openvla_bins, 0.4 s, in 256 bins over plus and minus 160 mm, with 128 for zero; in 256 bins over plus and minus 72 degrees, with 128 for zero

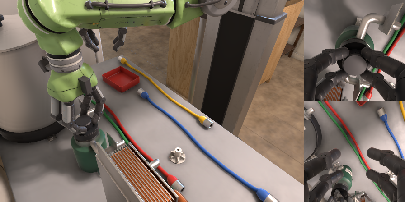R -124 -156 590, -1 76 65, 99 -7 10, 37, tips 18 -27 147, 18 26 147, -18 26 147, -18 -26 147. L -159 46 506, -1 76 65, 56 -53 63, 17, tips 19 17 146, 18 -16 146, -18 -16 146, -18 17 146. Base. Camera 1275, 1 -76 -65

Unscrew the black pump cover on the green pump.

128 128 128 128 128 128 75 128 128 128 128 128 128 128 128 128 128 128 128 128 128 127 128 155 151 60 127 134 128 128 122 128 128 122 128 128 134 128 128 128 128
